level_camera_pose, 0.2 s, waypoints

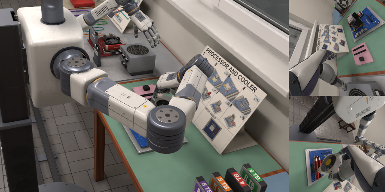R 149 770 1123, 13 94 31, -92 0 39, 50, tips 15 5 125, 15 96 127, 6 45 63, -10 43 56, -22 42 51. L 66 765 1591, 25 94 23, -69 0 73, 96, tips 15 12 123, 21 -106 124, 4 -107 125, -12 -107 122, -27 -103 103. Camera 1008, 5 56 83, 100 -8 0
R537693531513594531408500539050t500500500i500500500m500500500r500500500l500500500 L517691648525594523431500573096t500500500i500500500m500500500r500500500l500500500

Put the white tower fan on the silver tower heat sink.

R535692537519594528416500554035t501521499i501483502 Lt500501500l499498499
